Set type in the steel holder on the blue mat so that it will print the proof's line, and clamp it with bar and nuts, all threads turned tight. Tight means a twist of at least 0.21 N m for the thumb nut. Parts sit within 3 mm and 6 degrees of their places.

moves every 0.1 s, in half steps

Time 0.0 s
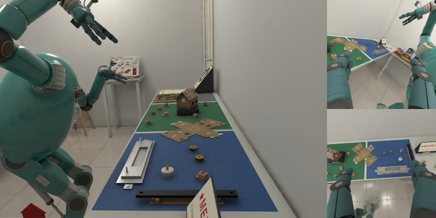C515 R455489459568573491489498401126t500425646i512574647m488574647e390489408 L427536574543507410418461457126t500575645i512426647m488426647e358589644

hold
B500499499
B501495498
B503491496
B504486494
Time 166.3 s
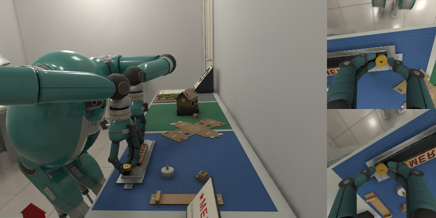C515 R470582403500600500551500586026t500478646i512521646m488521646e412510358 L474582460500600500524500597026t500523646i512480646m488479646e504519528

Lt500503500i500496500
Rt500498500
hold
R500500500500490500500 L500498500500488500500
R500498500500448500500 L500496500500446500500
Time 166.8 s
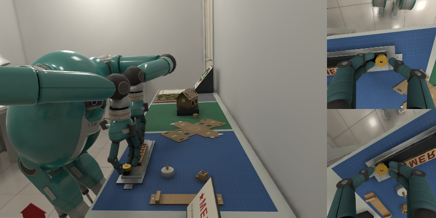C515 R470582403500600500548500588033t500474646i512524647m488524646e412510358 L474582460500600500521500598032t500525646i512476646m488476646e504519528

R500496500500406500500e498494501 L500496500500404500500
R500496500500386500500 L500498500500384500500
R502498499500382500500 L500498500500380500500
R500502500500382500500 L500500500500380500500e500494500
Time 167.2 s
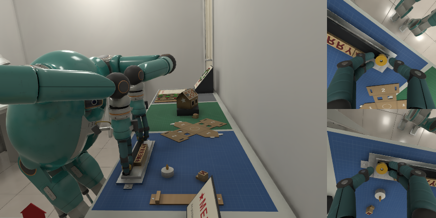C515 R470581403500600500474500597033t500474646i512524647m488524646e412510358 L474581460500600500446500584032t500525646i512476646m488476646e504519528

R501500502500382500500 L499500498498378501500
R501500502499382498500 L499500498497378499500
R500500500499382498500e501496502 L500500500500380500500e500500500
R500500500500380500500 L500500500500380500500
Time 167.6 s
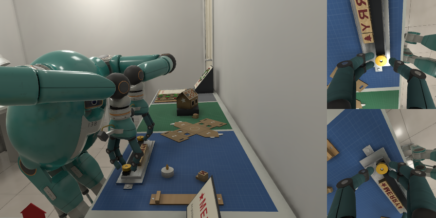C515 R471582403500600500410500543033t500474646i512524647m488524646e412510358 L474581460500600500401500512032t500525646i512476646m488476646e504518528

R501500502498380501500 L500500500500378500500
R501500502500380500500 L499500498500378500500
R498500501500382500500 L501500497500378500500
R497500499499382498500e498496501 L500500500500378500500e499504498
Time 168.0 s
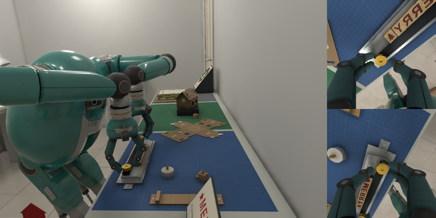C515 R471582403500600500409500458033t500474646i512524647m488524646e412511358 L474581460500600500429500430032t500525646i512476646m488476646e504519528

R498500501499380498500 L501500502499378498500
R500498500500380500500 L503500501499380498500
R500500500500382500500 L502500499498378501500
R500500500500384500500 L502500499498380501500
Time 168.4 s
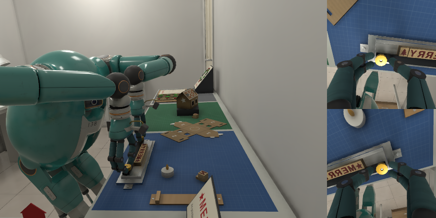C515 R470581403500600500474500403033t500474646i512524647m488524646e412511358 L475581460500600500510500400032t500525646i512476646m488476646e504519528

R498500501500382500500e500496500 L500500500500378500500e500496500
R498500501500380500500 L501500502500378500500
R499500498499382498500 L501500502500380500500
R499504498499380498500 L501504502500378500500
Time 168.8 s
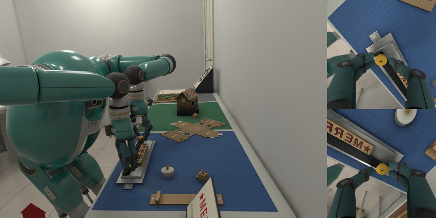C515 R470582403500600500557500418033t500474646i512524647m488524646e412511357 L475581460500600500584500445032t500525646i512476646m488476646e504519528

R499506498500380500500 L500506500500378500500
R500504500498382501500e503498501 L500504500500380500500e500508500
R502502499500394500500 L500500500500392500500
R502500499500434500500 L498500501500432500500
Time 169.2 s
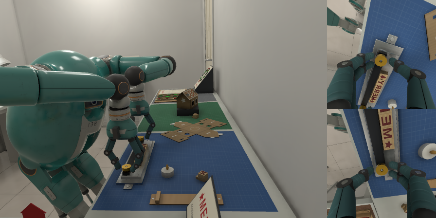C515 R470582403500600500599500488033t500474646i512524647m488524646e412511357 L475582460500600500596500527032t500525646i512476646m488476646e504521528

R499500498500476500500
L500500500
hold
Rt500505500i500495500m500496500 Lt500494500i500504500m500505500
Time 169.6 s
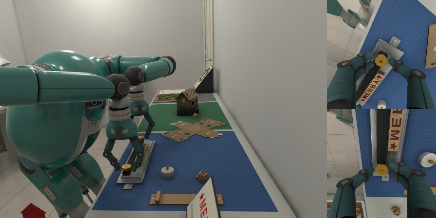C515 R470582403500600500600500499033t500474646i512524647m488524646e412511357 L475582460500600500593500537032t500525646i512476646m488476646e504521528

hold
Rt500505500i500495500m500496500 Lt500494500i500504500m500505500
Rt500505500i500495500m500496500 Lt500494500i500504500m500505500
Rt500501500i500495500m500496500 Lt500499499i500504500m500505500
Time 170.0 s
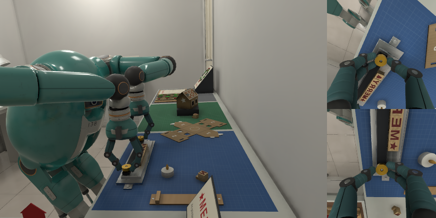C515 R470582403500600500600500499022t500479646i512518647m488519646e412511357 L475582460500600500593500537021t500519646i512481646m488481647e504521528

Ri500495500m500496500 Lt500500499i500504500m500501500
Ri500500499m500496500 Li500504500m500500499
Ri500501499m500498500 Lt500498499i500499500m500502499
Rt500507498i500496499m500498499 Lt500493498i500502499m500505499
Rt500511496i500492498m500495498 Lt500490497i500505498m500508498
R500500500500512500500t500508497i500493498m500496498 L500500500500510500500i500506498
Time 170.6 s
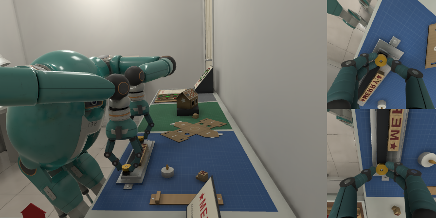C515 R470582403500600500600500498020t500480645i512517646m488517646e412511357 L475582460500600500593500537019t500519645i512483646m488483646e504521528

R500500500500552500500t500509497m500495498 L500500500500554500500e500492500
R500500500500594500500i500493498m500494498 L498500501500596500500
R500500500500612500500 L497500499500616500500t500491497i500506498
R500500500500616500500 L499500498500620500500
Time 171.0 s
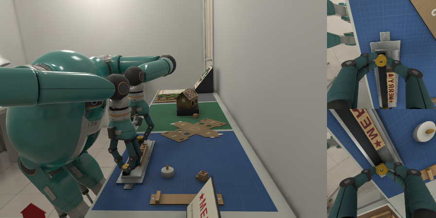C515 R470582403500600500583500445020t500480645i512516646m488517646e412511357 L475582460500600500598500480019t500519645i512484646m488483646e504520528

R500500500500616500500e501494502 L499500498500622500500t500489496i500506498m500508497
R500500500500618500500 L497500499500622500500i500507498m500509497
R502500499500618500500 L498500501502622499500t500488495
R502500499500616500500 L497500499502622499500
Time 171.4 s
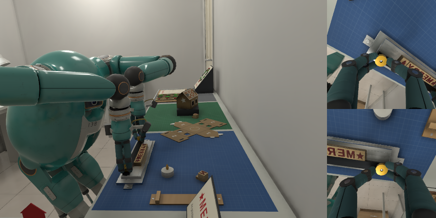C515 R470582403500600500513500401020t500480646i512516646m488516646e412511358 L475582460500600500545500411018t500519645i512484646m488483646e504520528

R502500499502616499500t500510497i500493498 L497500499500620500500e499492498
R502500499502616499500t500511496i500492498m500493498 L498500501500620500500t500489496i500508497
R502500499500616500500t500512495i500491497m500492497 L498500501500620500500
R502500499500616500500e500496500 L498500501500622500500
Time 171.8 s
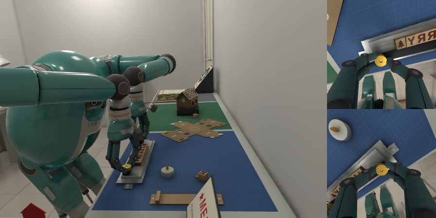C515 R470582403500600500426500433019t500480645i512516646m488517646e412511357 L474582460500600500450500413018t500518645i512484646m488483646e504519528

R502500499500616500500t500512496 L498500501500622500500
R499500498500618500500m500491497 L498500501500622500500
R500500500502618499500 L500500500502622499500
R500500500502606499500 L500500500502620499500
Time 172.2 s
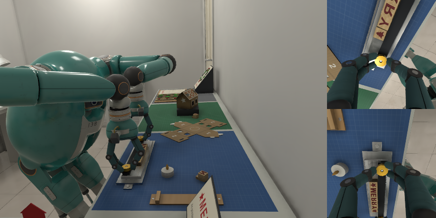C515 R470582403501600500401501511017t500482645i512514646m488518646e412511357 L474582460501600500401501485018t500518645i512484646m488483646e504519528

R500500500501566502500 L500500500501620502500
R501500502501524502500 L500500500501620502500
Rm500489496 L500500500500620500500e500492500
L498500501500622500500
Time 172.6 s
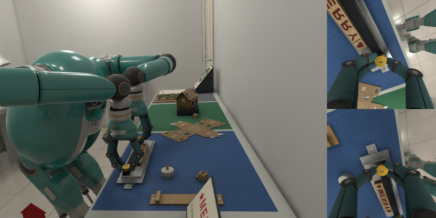C515 R470583403500600500405500531017t500482645i512514646m488517646e412511357 L474582460501600500426500567018t500518645i512484646m488483646e504519528

L500500500500622500500
L500500500500622500500
L500500500500622500500
L500500500502610499500
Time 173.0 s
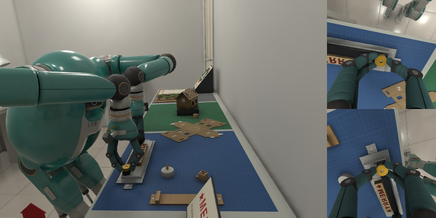C515 R470583403500600500405500531017t500482645i512514646m488517646e412511357 L475582460500600500505500600018t500518645i512484646m488483646e504518528

L500500500502566499500
L497500499501524502500
hold
L498500501500500500500
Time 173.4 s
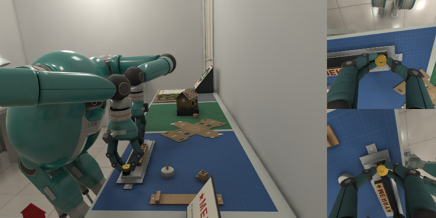C515 R470583403500600500405500531017t500482645i512514646m488517646e412511357 L475582460500600500525500597018t500519645i512484646m488483646e504519528

Rt500513495i500490496m500486495 Lt500492497i500505498m500507498
Rt500523489i500483492m500479491 Lt500498499i500502499m500502499
Rt500527486i500479490m500475489 Lt500501500i500499500m500499500
Lt500502500i500498500m500498500
Lt500503500i500497500m500497500
L500500500t500504500i500495500m500495500
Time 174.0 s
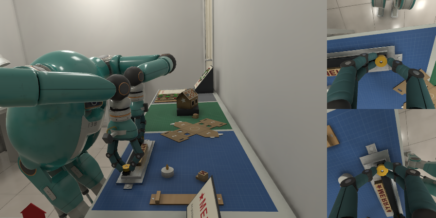C515 R470583403500600500405500531015t500483645i512514645m488517646e412511357 L474582460500600500524500597023t500521645i512482646m488480647e504519528

Lt500504500i500495500m500495500
Li500495500
Li500497501
hold
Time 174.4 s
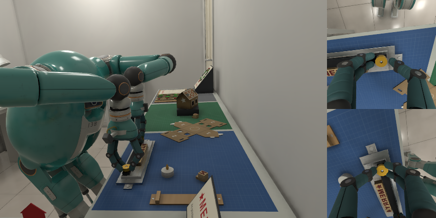C515 R470583403500600500405500531015t500483645i512514645m488517646e412511357 L474582460500600500524500597032t500525645i512477646m488476647e504519528

R501498502500508500500 L500500500500488500500
R501498502500544500500e501492502 L500496500500446500500e501500502
R501500502500572500500 L500494500500404500500e500492500
R501498502499558498500 L500496500500384500500
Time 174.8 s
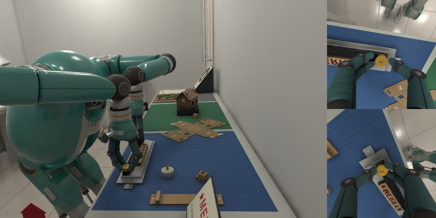C515 R470583403500600500417500556015t500483645i512514645m488517646e412510358 L474582460500600500487500599033t500525645i512476647m488475647e504518528

R501498502499528498500 L500498500498382501500
R503500501500512500500 L500500500498380501500
L500500500500380500500
L500500500500382500500
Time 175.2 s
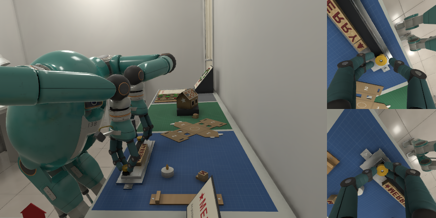C515 R470583403500600500425500567015t500483644i512514645m488517646e412510358 L474581460500600500415500553033t500525645i512476647m488475647e504518528

L500500500500382500500
L500500500500380500500
L501500497500380500500
L502500499499382498500e500494500
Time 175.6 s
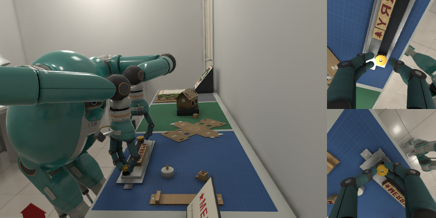C515 R470583403500600500425500567015t500483644i512514645m488517646e412510358 L474581460500600500402500479033t500525645i512476647m488475647e504519528

L502500499499380498500
L500500500498380501500
L500502500498380501500
L503500501500380500500
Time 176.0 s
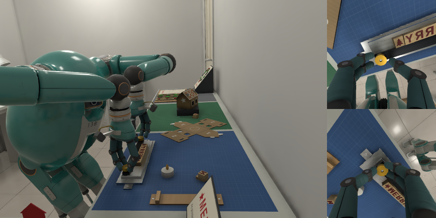C515 R470583403500600500425500567015t500483644i512514645m488517646e412510358 L474582460500600500463500407033t500525645i512476647m488475647e504518528

L502500499500380500500
L502500499500380500500
L501500502500380500500
L501500502500380500500
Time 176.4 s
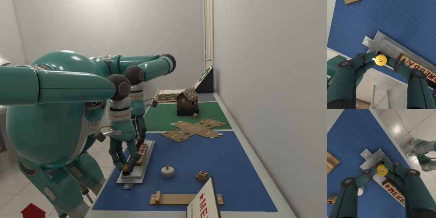C515 R470583403500600500425500567015t500483644i512514645m488517646e412510358 L475581460500600500548500413033t500525645i512476647m488475647e504519528

Rt500526487m500475488 L501502502500380500500e501494502
L503504501500382500500
L501504502499380498500
L500504500499380498500
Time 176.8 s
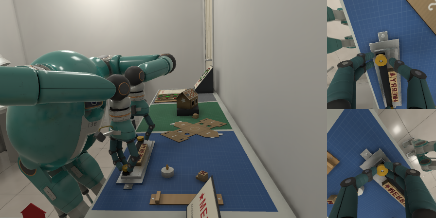C515 R470583403500600500425500567015t500483645i512514645m488517646e412510358 L475582460500600500596500471033t500525645i512476647m488475647e504519528

L500502500498392501500
L500500500498434501500
L501500502500476500500
hold
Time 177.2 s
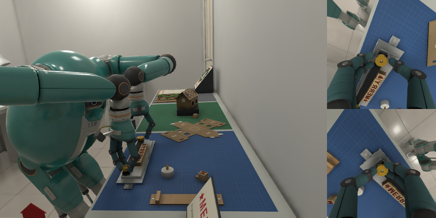C515 R470583403500600500425500567015t500483645i512514645m488517646e412510358 L475582460500600500595500532033t500525645i512476647m488475647e504519528

hold
Lt500495500i500506500m500505500
hold
Lt500495500i500506500m500505500
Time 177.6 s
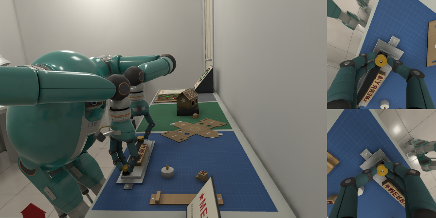C515 R470583403500600500425500567015t500483645i512514645m488517646e412510358 L475582460500600500595500532024t500522645i512480647m488479647e504519528

Lt500495500i500506500m500505500
Lt500501500i500506500m500505500
Lt500501500i500501500m500505500
Lt500493498i500506498m500504499
Lt500480492i500514494m500512495
Lt500470486i500522490m500520491
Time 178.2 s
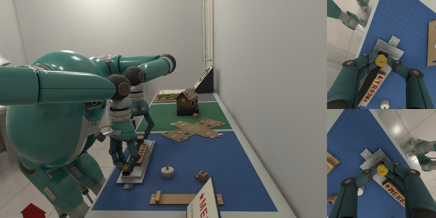C515 R470583403500600500425500567015t500483645i512514645m488517646e412510358 L475582460500600500595500532019t500520645i512484647m488484647e504519528

Lt500469484i500524489m500522490
R503498501499508498500 L500500500500510500500m500522490
R503498501499544498500 L500500500500552500500
R503498501502572499500 L500500500500594500500
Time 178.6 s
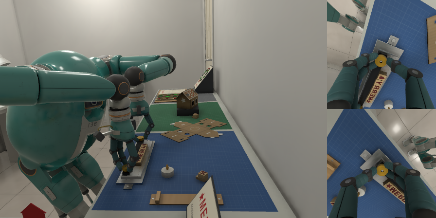C515 R470583403500600499435501576015t500483645i512514645m488517646e412510358 L475582460500600500599500517017t500518645i512485647m488484646e504519528

R503498501502558499500 L499500498500612500500
R503498501500530500500 L499500498500616500500
Rt500525488i500479490 L499500498500616500500
R503498501499504498500 L499500498502618499500
